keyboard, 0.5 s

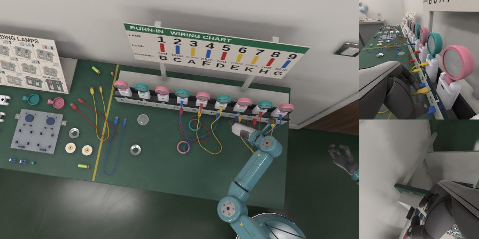R 695 1241 199, -47 -39 79, -39 89 21, 12, tips 17 28 107, 17 66 108, 6 44 75. L 271 1224 304, 11 78 62, 99 -7 -8, 2, tips 17 -34 106, 18 -57 108, 6 -46 62. Base. Camera 1357, 1 97 24, 100 -1 0

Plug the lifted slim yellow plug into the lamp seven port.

R> x1 L> d2 r1 w15 k3 e1 j2 x2 thumb 1 -5 -3 index 2 6 -3 middle 0 1 1
